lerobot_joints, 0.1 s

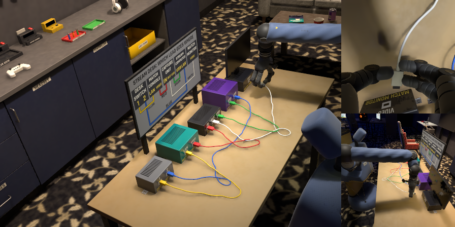R joints 143 40 -143 87 -76 40 35, 803 -464 866, 3 6 -100, 1 100 6, 11, tips 0 -19 158, 15 10 160, -15 18 160. Torso joints 303. Base. Camera -437 959 2022, 69 -44 -57, -61 -78 -13
{"j1.pos": 143.2, "j2.pos": 40.4, "j3.pos": -143.5, "j4.pos": 86.8, "j5.pos": -75.7, "j6.pos": 40.0, "j7.pos": 34.6, "grip.pos": 7, "thumb_x.pos": 0.0, "thumb_y.pos": -19.5, "thumb_z.pos": 158.1, "index_x.pos": 15.2, "index_y.pos": 9.9, "index_z.pos": 159.9, "middle_x.pos": -15.2, "middle_y.pos": 17.5, "middle_z.pos": 160.2, "t1.pos": 302.5, "forward.pos": 0.0, "left.pos": 0.0, "turn_left.pos": 0.0}

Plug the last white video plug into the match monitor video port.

{"j1.pos": 140.7, "j2.pos": 38.0, "j3.pos": -146.5, "j4.pos": 79.1, "j5.pos": -76.4, "j6.pos": 43.0, "j7.pos": 13.1, "grip.pos": 0, "thumb_x.pos": 0.0, "thumb_y.pos": -4.8, "thumb_z.pos": 149.7, "index_x.pos": 15.2, "index_y.pos": -1.8, "index_z.pos": 153.5, "middle_x.pos": -15.2, "middle_y.pos": 3.8, "middle_z.pos": 152.9, "t1.pos": 302.4, "forward.pos": 0.0, "left.pos": 0.0, "turn_left.pos": 0.0}
